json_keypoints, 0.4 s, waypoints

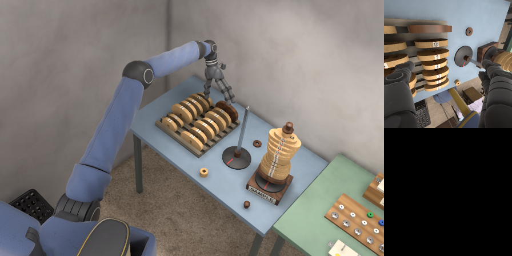R -220 -1158 214, -36 28 -89, -76 46 45, 152, tips 0 -90 177, 15 88 178, -15 88 178. Base. Camera -445 397 1645, 15 -67 -73, -96 -29 7
{"arm": {"points": [-177.5, -1191.9, 321.4, -154.4, -1198.3, 175.6, -285.8, -1118.3, 253.1], "thumb": [0.0, -89.9, 176.6], "index": [15.2, 88.3, 178.0], "middle": [-15.2, 88.0, 178.0]}, "base": [0.0, 0.0, 0.000]}

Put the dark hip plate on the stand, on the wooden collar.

{"arm": {"points": [-273.6, -1235.3, 271.1, -194.5, -1267.6, 150.5, -353.9, -1202.2, 151.6], "thumb": [0.0, -90.2, 177.1], "index": [15.2, 88.7, 178.0], "middle": [-15.2, 87.6, 178.6]}}
